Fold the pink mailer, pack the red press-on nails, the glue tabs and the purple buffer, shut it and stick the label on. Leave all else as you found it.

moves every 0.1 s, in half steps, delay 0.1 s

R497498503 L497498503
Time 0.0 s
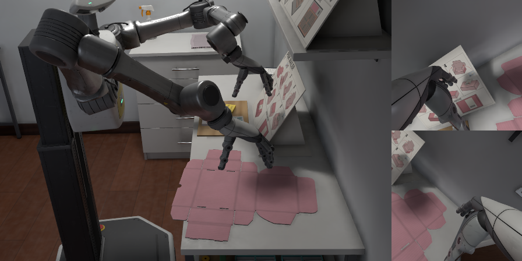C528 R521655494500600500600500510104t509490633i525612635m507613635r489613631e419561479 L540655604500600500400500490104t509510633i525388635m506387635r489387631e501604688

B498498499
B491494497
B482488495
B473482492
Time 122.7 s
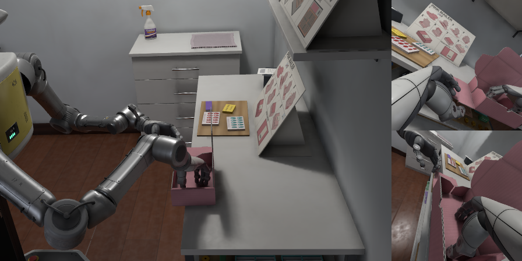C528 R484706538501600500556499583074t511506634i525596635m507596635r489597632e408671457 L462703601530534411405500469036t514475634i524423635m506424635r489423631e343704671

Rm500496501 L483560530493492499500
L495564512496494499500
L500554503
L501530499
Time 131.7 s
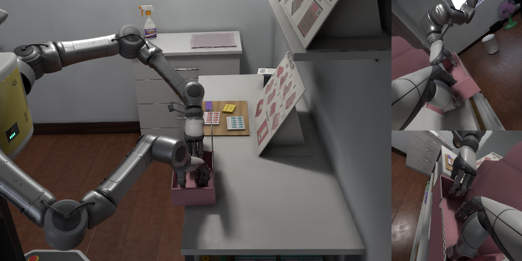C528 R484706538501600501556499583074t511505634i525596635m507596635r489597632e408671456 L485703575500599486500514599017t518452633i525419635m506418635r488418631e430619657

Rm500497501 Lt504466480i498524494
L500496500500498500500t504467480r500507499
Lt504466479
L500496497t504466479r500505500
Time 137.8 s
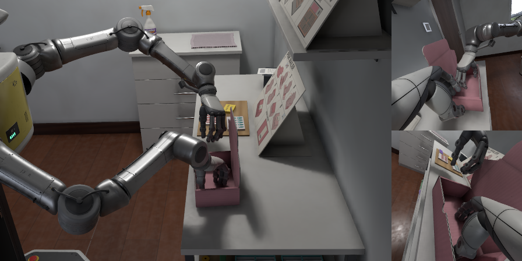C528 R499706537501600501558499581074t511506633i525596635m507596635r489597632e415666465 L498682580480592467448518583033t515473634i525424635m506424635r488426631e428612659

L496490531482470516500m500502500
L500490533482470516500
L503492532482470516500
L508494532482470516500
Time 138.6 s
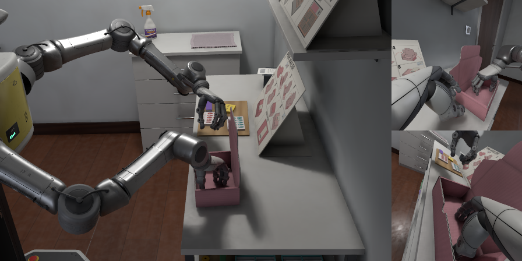C528 R499706537501600501558499581074t511506634i525596635m507595635r489597632e415666465 L501679593481575436414519548030t515473634i525426635m506426635r488426631e418617675

L523504519482470516500
L526504513484470515500
Rm499509501 L529504510484468515500
L530504506484468515500
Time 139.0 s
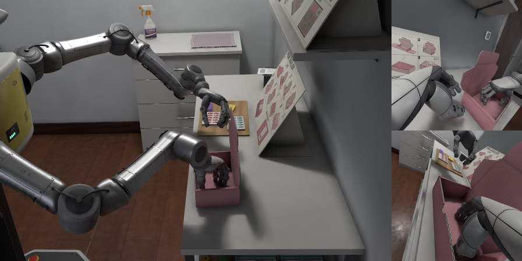C528 R499706537501600500558499581074t511506634i525596635m507595635r489597632e415666465 L506679596488564424404513526030t515473634i525426635m506426635r488426631e415622679

L528506502482470516500
L531506499484472515500
L535506497484472515500
Rm499508502 L554506495489478512500
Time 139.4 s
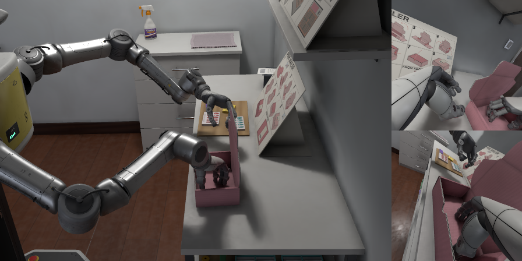C528 R499706537501600500558499581074t511506634i525596635m506597635r489597632e415666465 L514680597500552415400502501030t515473634i525426635m506426635r488426631e414630679

L582506488
L586504468500496500500
L561500436
L529498424
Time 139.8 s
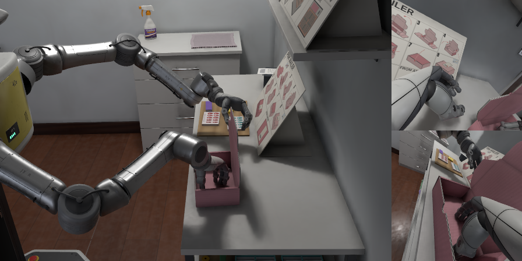C528 R499706537501600501558499581074t511506634i525596635m506597635r489597631e415666465 L528681593503550413400500497030t515473634i525426635m506426635r488426631e422630669

L508498429
Rm500507501 L502500450
L500500476
hold
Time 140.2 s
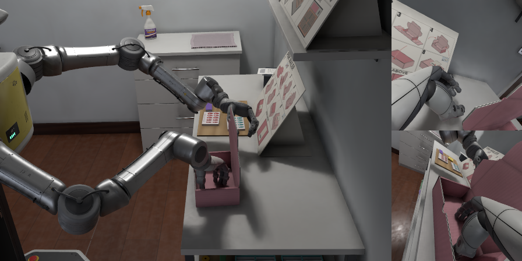C528 R499706537501600501558499581074t511506634i525596635m506597635r489597632e415666465 L531681581503550414400500496030t515473634i525426635m506426635r488426631e427632660

hold
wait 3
L499502499
hold
hold
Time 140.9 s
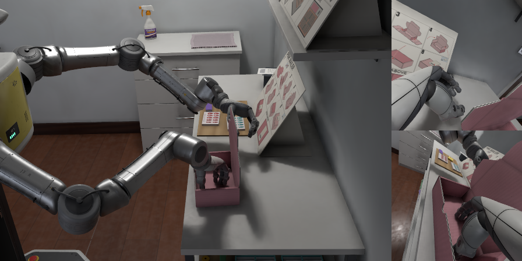C528 R499706537501600501558499581074t511506634i525596635m506597635r489597632e415666465 L531681581504550414400500496030t515473634i525426635m506426635r488426631e427633660

Rm500506501
hold
L497500497
L481500497
L466500496
L456500495500502500500
Rt500500501 L454500494
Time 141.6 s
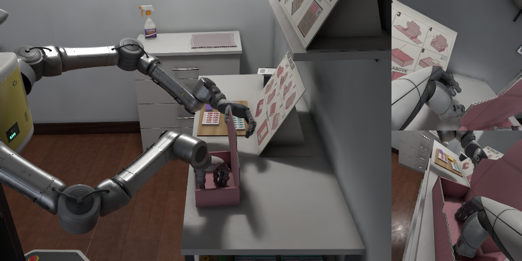C528 R499706537501600500558499581074t511506634i525596635m506597635r489597632e415666465 L526681580504550414400500496030t515472634i525426635m506426635r488426631e424634665

Rm500505502 L454500491
L456500486
L465500476t499503501
L473500464
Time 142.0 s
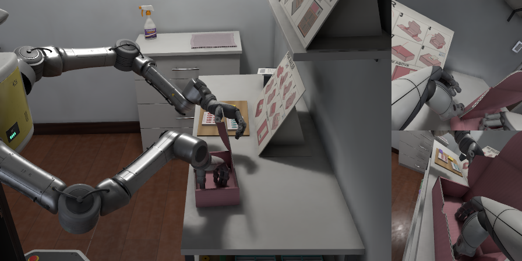C528 R499706537501600500558499581074t511505635i525596635m506596635r489597631e415666465 L518681579503550414400500496026t516468633i525426635m506426635r488426631e421636670

L488500454499498501500t499507502
Rt500501499 L501500449500494500500
Rm500507501 L508500450500486500500t499507501
L505502453500476500500
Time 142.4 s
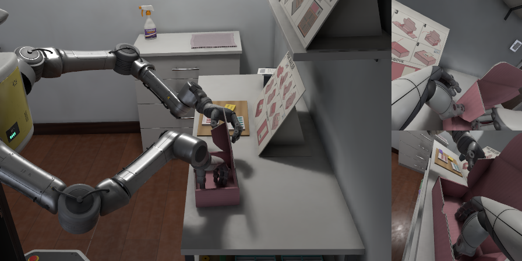C528 R499706537501600500558499581074t511505634i525596635m506596636r489597632e415666465 L516681572505550414400500495030t515472635i525426635m506426635r488426631e421641669

L503502462500468500500
L501502469499466499500t500498500i500501500m500501500r500501500
L502500480499476499500t501496499i500505500m500505500r500505500
Li500508500m500508500r500508500
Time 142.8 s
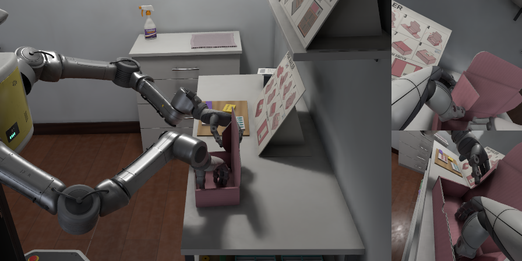C528 R499706537502600501558498581074t511506633i525596635m507597635r489597632e414666465 L517681564521551416403500476034t514476635i525426635m506426635r488426631e420654663

Rm500505501 L506500497t501497499i500507500
Lt501489498i499501499m500499499r500501500
Lt502485498i499501499m500499499r500502499
Lt501486498i500502499m500500499
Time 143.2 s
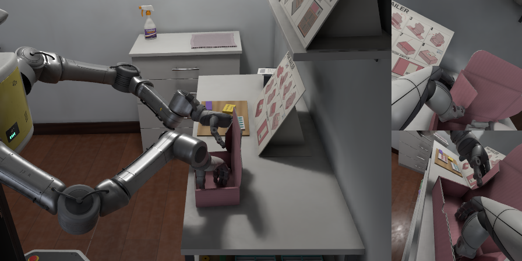C528 R499706537501600501558499581074t511506633i525596635m507597635r489597632e415666465 L518681563525550417404501471022t515471634i524433635m506432635r488430632e420657661

Rt500501501 Lt501490498i500503499
Lt500491498i500505499m500503500
Lt500491498i499505499
Lt500491497i499506498m500503499r500503499
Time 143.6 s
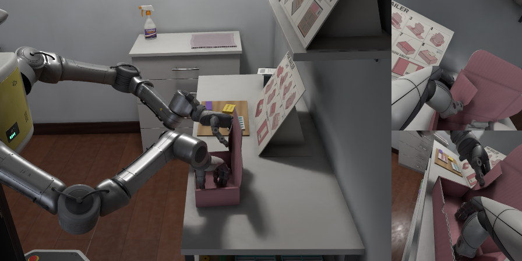C528 R499706537501600500558499581074t511506634i525596635m507597635r489597632e415666465 L518681563525550417404501471012t517462633i524435634m506433635r488431631e420657661

Lt500491497i499506498m500504499
Lt499491497i500507498m500505499r500503499
Lt499492497m500504499r500503499
Rm499504501 Lt499491497i499506498m500504499
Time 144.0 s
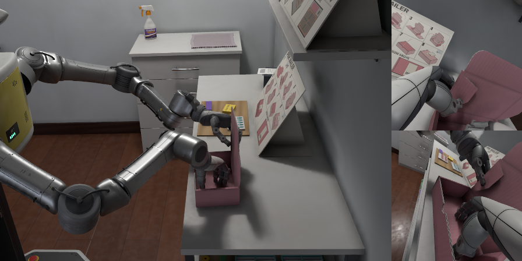C528 R499706537501600500558499581074t511506634i525596635m507597635r489597632e415666465 L518681563525550417404501471004t517458632i525439634m506436634r488433630e420657661

Lt499489497i499507498
Lt499488496m500504498r500503499
Lt499487495i499508497m500505498
Lt499485495i499510497m500506498
Lt499484494i498510496m500507498
Lt499483493i498511496
Rt500501499 Lt499481492i498512495m499508497r501504499
Rm500504501 Lt499486495i499509497m499506498r500503499
Lt500495498i500503499m500502499r500501500
Rm500504502 Lt500501500i500499500m501500500r499499500
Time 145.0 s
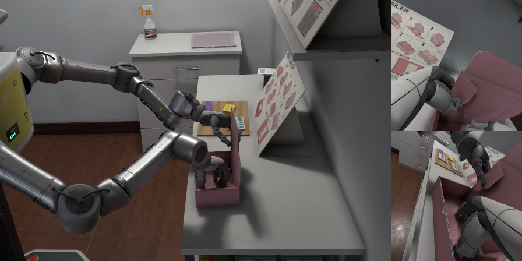C528 R499706537501600501558499581075t511505633i525596635m506597635r489597632e415666465 L518681563525550417404501471003t517457633i524440634m506437635r489434630e420657662

Rt500501501 Lm501499500r500499500
Lt500501500i500499500m500499500r500499500
Lt500501500i500499500m500499500r500499500
Lt500503500i500497500m500497500r500497500
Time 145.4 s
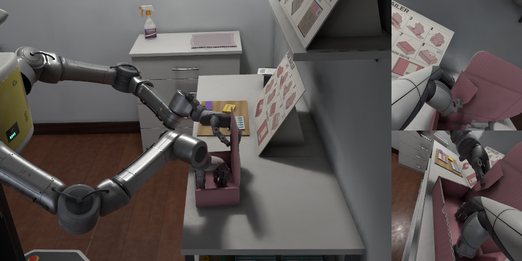C528 R499706537501600501558499581074t511505634i525596635m506596635r489597632e415666465 L518681563525550417404501471007t517460633i524437635m507435635r488432631e420657661

Lt499508500i500492500m500492499r500493500
L500500497t498513501i500490501m500492500r500492500
Rt500501500 Lt498513501i500493501
Lt498511501r500498500
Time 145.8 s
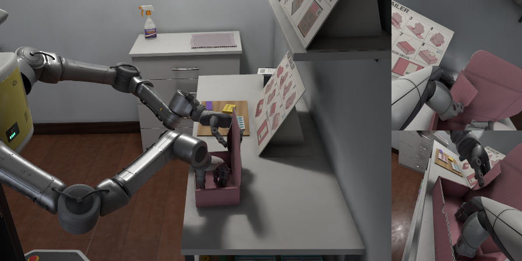C528 R499706537501600501558499581074t511506634i525596635m506596635r489597632e415666465 L518681563525550417404501471026t515470633i524429635m507427635r488424631e420657661

Li500499500r500501500
Rt500502500
Lr500502501
L499500499t500499500
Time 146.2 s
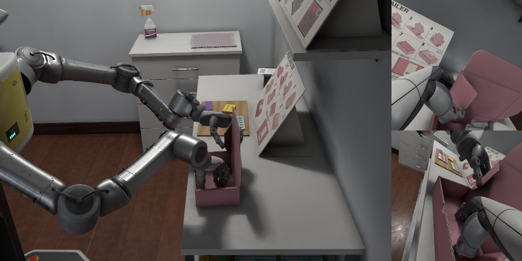C528 R499706537501600501558499581074t511505634i525596635m506596635r489597632e415666465 L518681563525550417404501471035t514478634i524427635m507426635r488425631e420657661

Lt500497500
L499500501500502500500t501496500
Rt500502501 L499502513500514500500t501496500
Rm500503501 L500502527500526500500t501495500
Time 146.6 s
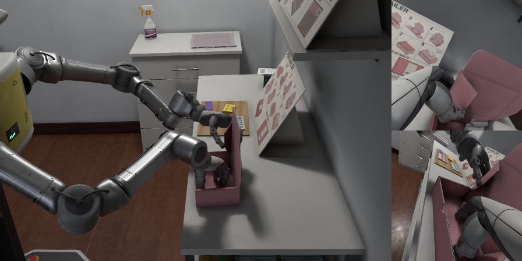C528 R499706537501600501558499581074t511506634i525596635m506597635r489597632e415666465 L517681563524550417404501473033t514476634i524427635m507426635r488426632e420657662

L502500537500534500500
L500498541501534501500t501496500
L499496545501522501500
L495496550500510500500t500499500
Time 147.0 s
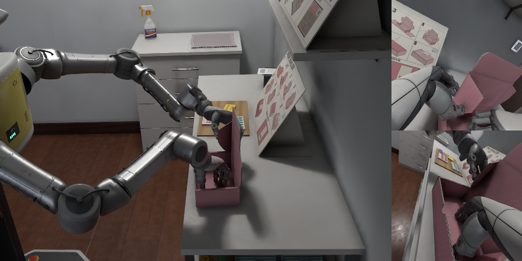C528 R499706537501600500558499581074t511506634i525596635m506596635r489597632e415666465 L516681572504550414400501496028t515471634i524427635m507426635r488426632e421641668

L491500551t500501500
L491500549
Rt500502500 L491500549
L492500544
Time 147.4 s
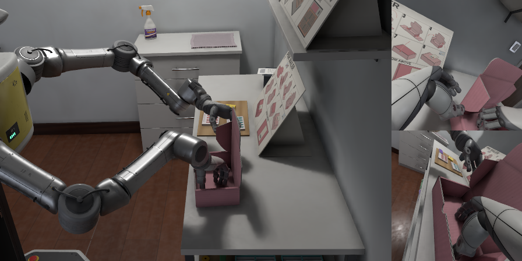C528 R499706537501600500558499581074t511506634i525596635m506596635r489597632e415666465 L514681581503550413400501497029t515472634i524427635m507426635r488426632e418638673

L494500527
L498502509
hold
hold
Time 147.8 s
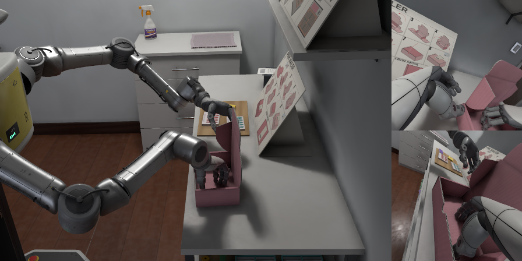C528 R499706537501600500558499581074t511506634i525596635m506597635r489597632e415666465 L513681586503550413400501497029t515472634i524427635m507426635r488426632e416636677

R497490494 L476498502504504498500t500502500i500498500m500498500r500498500
R498458493 L455496508508508497500t499506500i500494500m500495500r500495500
R500424494507504504500t500500499m500500501 L442494510515514492500t499509500i500491500m500492500r500492500
R497408494513510507500i500498500m500499499r500499500 L441490508522520488500t498510500i500490500m500490500r501490500
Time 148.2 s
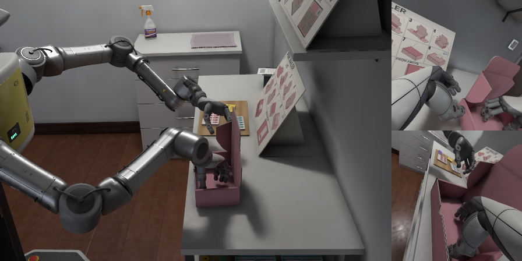C528 R499699537499600502559499581074t511507634i525596635m506599636r489597631e416662463 L507681587500555416400503502040t514477634i524421635m507422635r488421632e412633681

R498416487520516510500t500503500i500494500m500496499r500495500 L442490507526524486500t498511500i500490500m500489500r501489500
R500430479526522513500t501507500i500491500m500493499r500492500 L446494502526526486500t498511500i500489500m500489500r500489499
R501450460528524514500t502510500i500489500m500490499r500490500 L447496495525526488500t498511500i500489500m500489500r500489499
R500466443528524514500t502511500i500489500m500489500r500489500 L448496485525526488500
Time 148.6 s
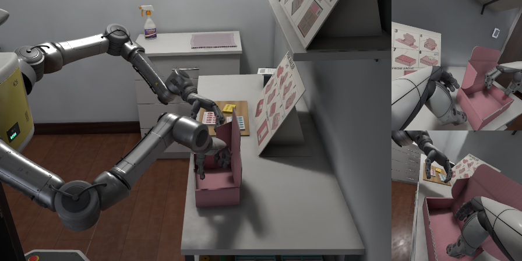C528 R499685534493598516569493572063t512512634i525589635m506594635r489591632e416659460 L497681589494568427402510518063t512489634i524409636m507409635r489409631e410624684

R497482432528524514500t502510500i500489500m500489500r500489500 L455494469526526486500
R497488427529524516500t501509500i500494500m500489500r500489500 L461496456526526486500
R495494425529524516500t501508500i500495500m500489500r500495500 L468496449526526486500
R497494424529524513500t500501500i500496500m500495500r500496500 L474498446526524486500
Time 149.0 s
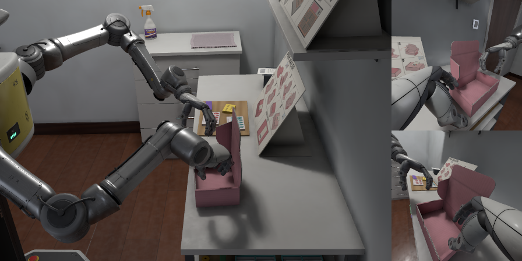C528 R499681521487592537581488557038t514524634i525577635m506579635r489577632e410662452 L488681583489581442408514537075t511495634i524404635m507404635r489403631e412613681

R497494427528524514500t500502500m500496500 L478498444526524486500
R497494427528524514500i500499500m500499500 L482498443525524488500
R503496429528524514500t501513498i499494499m500496499 L495500444526524486500
R510498430528524514500t500501500i500500501m500499500 L506502443526524486500
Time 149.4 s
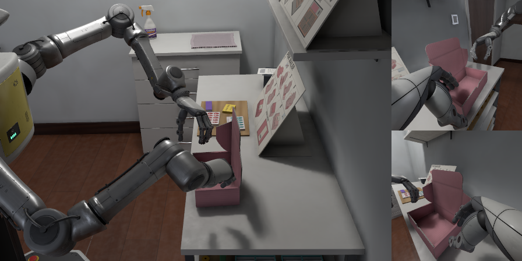C528 R500680505486580559592488537028t515529634i525573635m506574635r489575632e401666443 L485681571489592462419514557075t511495634i524404635m507404635r489403631e422599666

R524500438528524514500t500503500i500497500m500498500 L515504446526524486500
R536502446528524514500t499495501i501503500m500501500 L522504449526524486500
R549504461528524514500 L525504449526524486500
R557506476528526514500m500501500 L526506451526524486500
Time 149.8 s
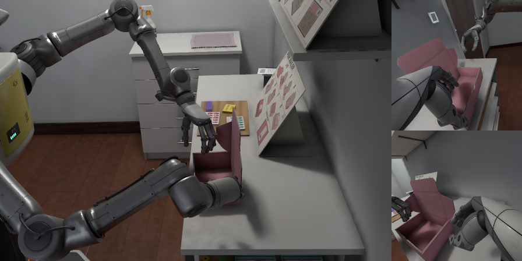C528 R506679495489566574597492521027t515529634i525572635m506573635r489575632e400667442 L489683562493597479430510570075t511495634i524404635m507404635r489403631e427591651

R559508492528524514500 L526512456526524486500e522484396
R557506500525524512500 L530518465523522486500
R536502506515516508500 L534528477517514491500
R512500505 L535532489508506494500
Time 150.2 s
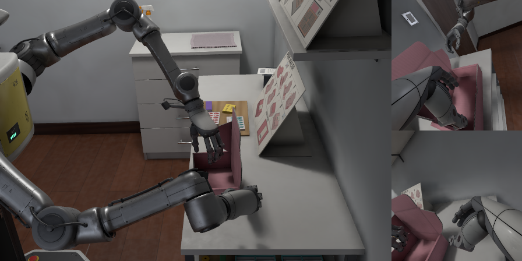C528 R519681494496550587600501504030t515528634i525574635m506573635r489575632e407666451 L497687553499600498443501582075t511495634i524404635m507404635r489403631e433587628

L521522498503502497500
hold
L499498501
hold
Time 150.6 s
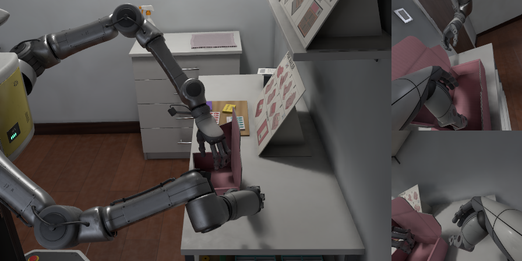C528 R519681494497550587600501503030t515528634i525574635m506573635r489575632e407666450 L500690553500600500444500583075t511495634i524404635m507404635r489403631e435590625

hold
hold
R499496504 L499498504
L497496506
hold
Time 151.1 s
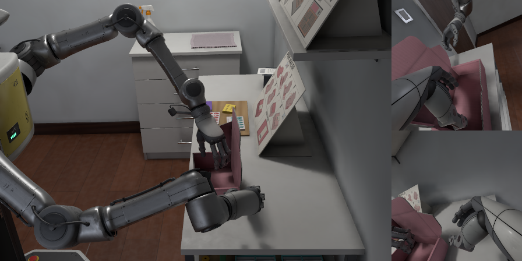C528 R519681494497550587600501503030t515528634i525574635m506573635r489575632e407666451 L500690553501600500444501583075t511495634i524404635m507404635r489403631e435590625

L497498503
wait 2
R523498505 L500524503
R547500508 L503552506
R563500523 L505572507
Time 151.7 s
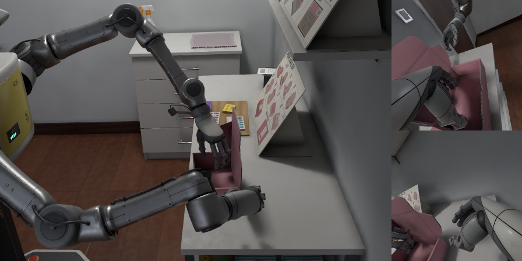C528 R521681494497550587600500503030t515528634i525574635m506573635r489575632e409665452 L500692553501600500444501583075t511495634i524404635m507404635r489403631e435592626

R560502536 L505570507499502499500
R541496556499502499500 L500558506
R517494570 L497542506
R500496565 L496520502500500500500
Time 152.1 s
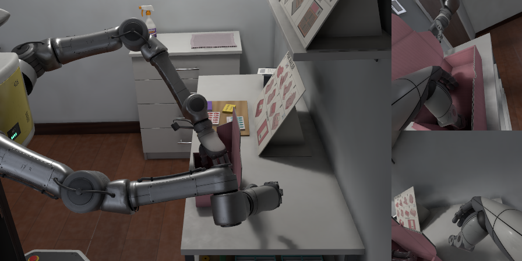C528 R533681501497549587600501503030t515528634i525574635m506573635r489575632e422652467 L501706554501600499445501583075t511495634i524404635m507404635r489403631e438604627

R495498553 L496518502t500497500i500502500m499501500
R497502530 Lt500493500i500505500m500503500
Lt500489500i500506500m500503500
R497500503 Lt500490500i500504500
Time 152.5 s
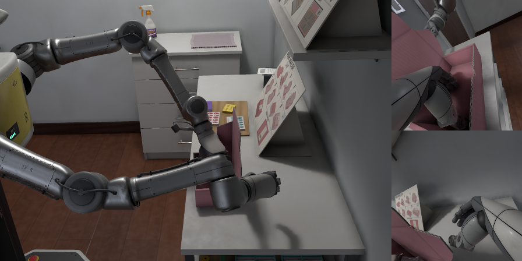C528 R533681511498550587600500503030t515528634i525574635m506573635r489575632e421656470 L501707554501600500445501584075t511496634i524405635m507404635r489403631e438605626

Lt500493500i500503500m500502500
R496498502 Lt500495500i500501500m500501500
R480498501e483518477
R463498502500502500500 Lt500496501m500500501
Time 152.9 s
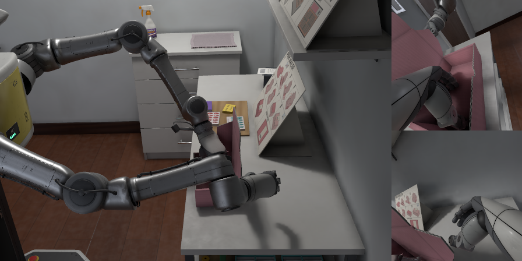C528 R533681512498550587600500503030t515528634i525574635m506573635r489575632e419658468 L501707554501600500445501583075t511496633i524405635m507404635r489403631e438605626

R453500501 Li500500501
R453498503
R454498509 Lt500497500
R454500515 Lt500495500
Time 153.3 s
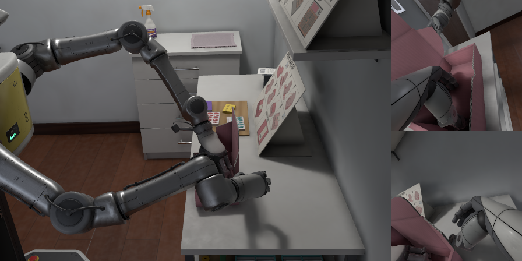C528 R525681512499550586600500501028t515530634i525574635m506573635r489575632e413666460 L501707554501600500445501583074t511496634i524406636m507405635r489403631e438605626

R461500524t499495501 Lt501490500i500503500m499502500
R473500532501500501500t499493501 Lt501490500
R491498543500502500500t498491502 Lt500492500i500502500m499501500
R503500547500506500500t498492502 Lt500494500i500501500
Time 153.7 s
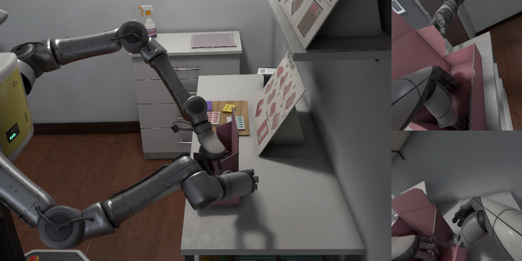C528 R517681516499550586600500501027t515530633i525574635m506573635r489575632e406673456 L501707554501600500445501583074t511495634i525406636m506405635r489403631e438606626

R508500548500516500500t499494501 Lt500495500
R508502545500524500500 Li500500499
R505500539500530500500t500499500 Lt500496500m500499500
R501500534500532500500t500501500i500499500m500499500r500498500 Li500499500
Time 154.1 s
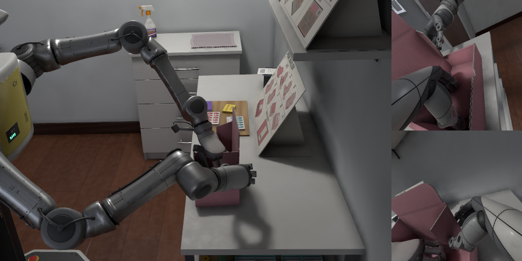C528 R519681523508551586600500491034t514523635i525574635m506573635r489575632e406676459 L501707554501600499445501583074t511496633i525406635m506405635r489403631e438606626

R501498523501524499500t500503499i500496500m500496500r500494500
Ri500492500m500492500r500491500 Lt500497501
R504500504i500490500m500491500r500494500
Rt501509499i499499500m500501500r500498500
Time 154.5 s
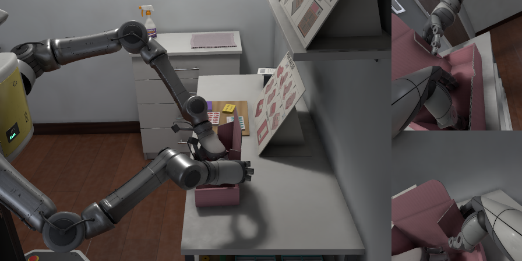C528 R519681528521550584597500476029t514524634i525570635m506569635r489569632e403683465 L501707554501600500445501584074t511495633i525405635m506404635r489403631e438606626

Rt501511498i499502499
Rt501514498i499500499m500501499r500498499
Rt501511498i500497499
Rt500510498i500496499m500497499
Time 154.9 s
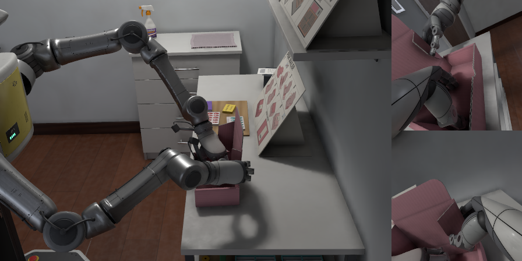C528 R519681528521550584597500476021t515531633i524567634m506569635r489568632e403683465 L501707554501600500445500583074t511495634i525405635m506405635r489403631e438605626

Rt500509498i500497499m500497500 Lt500498500
Rt500509498i499496499m500497500
Rt500508498i499495499r500497499
Rt500508498i499494499m500497499
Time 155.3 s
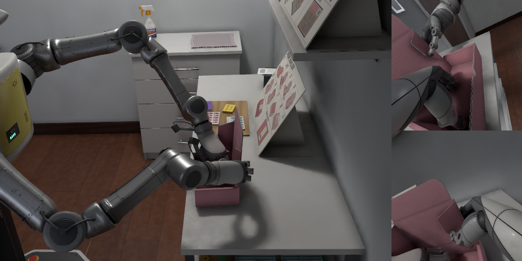C528 R520681528521550584597500476010t517539632i524564634m506566634r489567631e403683465 L501707554501600500445501583074t511495634i525405635m506405635r489403631e438605626

Rt500508498i500494499m500496499r500497499
Rt499509497i500494498r500497499
Rt500511496i500493498m500496499
Rt500512496i499493498m500495499r500497499
Rt500513495i499492497
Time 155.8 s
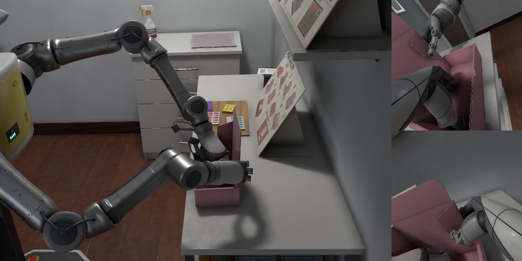C528 R520681528521550584597500476004t517541632i525560634m507563634r489565631e403683465 L501707554501600500445501583074t511495634i525405635m506405635r489403631e438605626

Rt500515495i498492497m500495498r500496499
Rt500517494i499491497m499494498
Rt500518493i499490496
Rt500519492i499489496m499493497r500496499
Rt500515495i498491497m500494498r500497499
Rt500505498i499497499m500498499r500499500
Rt500499500i500501500m500501500r500501500
R499500501
Ri500501500m500501500r500501500
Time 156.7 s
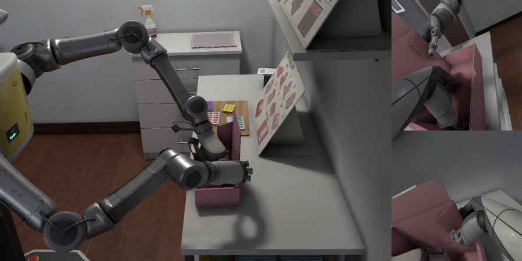C528 R520681528521550584597500476006t517540633i525561634m506563635r489566631e403683465 L501707554501600500445501583074t511495634i525405635m506405635r489403631e438606626

Rt500499500i500501500m500501500r500501500
Rt500497500i500503500m500503500r500503500
Rt499492500i500508500m500508500r500507500
Rt498488501i500510501m500509500r500507500
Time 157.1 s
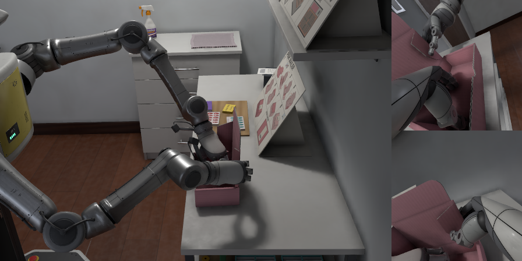C528 R519681528521550584597500476014t516536633i525565634m506567635r489569631e403683465 L501707554501600500445501583074t511495634i525405635m506405635r489403631e438606626

Rt498487501
Rt498490501
Rt499494501i500502500
hold
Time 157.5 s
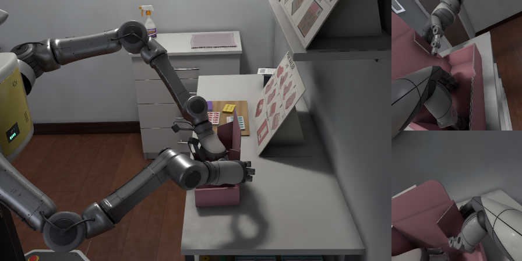C528 R519681528521550584597500476034t514523634i525573635m506574635r489574631e403683465 L501707554501600500445501583074t511495634i525405635m506405635r489403631e438606626

Rt500500501
R499500501t500502500
Rt501504500
R499500499500498500500t501504499
R499500486500486500500t501505499e510470471
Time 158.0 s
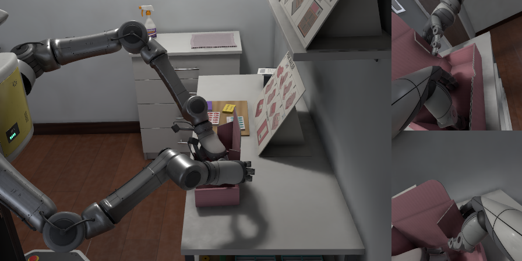C528 R519681528521550584597500476035t514522635i525574635m506574635r489574631e403683465 L501707554501600500445501583074t511495634i525405635m506405635r489403631e438606626

R500500473500474500500t501505499
R501500460500468500500t501504500
R500498459500468500500t501504500
R497494456500476500500
